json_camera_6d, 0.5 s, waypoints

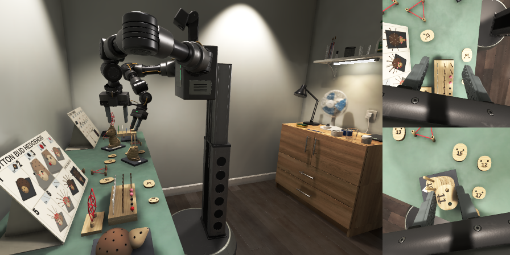R -361 6 1238, -31 94 -17, -78 -15 61, 35. L -322 -35 866, -4 89 45, 99 -1 11, 58. Base. Camera 480, 2 -98 -22
{"right": {"position": [-0.361, 0.006, 1.238], "rotation": [-0.543, -0.320, -0.777, -0.780, -0.151, 0.608], "gripper": 0.035}, "left": {"position": [-0.322, -0.035, 0.866], "rotation": [-0.105, -0.450, 0.887, 0.994, -0.008, 0.113], "gripper": 0.058}, "base": [0.000, 0.000, 0.000]}

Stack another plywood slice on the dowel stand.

{"right": {"position": [-0.351, 0.027, 1.190], "rotation": [-0.536, -0.339, -0.773, -0.780, -0.152, 0.607], "gripper": 0.025}, "left": {"position": [-0.322, -0.035, 0.867], "rotation": [-0.105, -0.449, 0.887, 0.994, -0.008, 0.113], "gripper": 0.058}, "base": [0.000, 0.000, 0.000]}
